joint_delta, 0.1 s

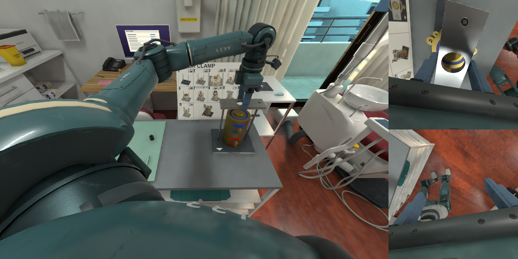R joints -14 135 43 92 -44 105 -149, 374 -303 476, 0 0 -100, 0 -100 0, 110. L joints 92 37 -82 78 -90 99 -8, 546 220 231, 0 -1 -100, -75 -66 1, 56. Torso joints 481. Base. Head 42 45. Camera 90 55 532, 52 47 -71, 67 -74 0

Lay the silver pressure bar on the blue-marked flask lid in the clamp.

R501499500501500500501500 L497501499502498497502493 B500500500
